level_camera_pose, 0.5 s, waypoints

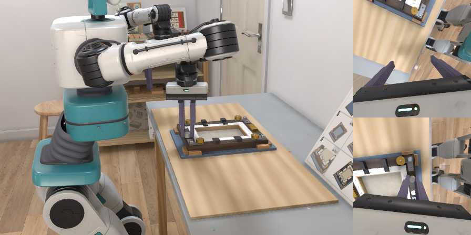R 23 511 1294, 0 100 0, -100 0 10, 19. L -57 413 1570, 0 100 0, -76 0 -65, 128. Base. Camera 1350, -1 33 94, 100 3 0
R506628573500600500400500510019 L486603642500600500424500435128 B500500500

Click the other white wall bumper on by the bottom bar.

R506628574500600501400500509034 L486603642501600500424501435128 B499500500
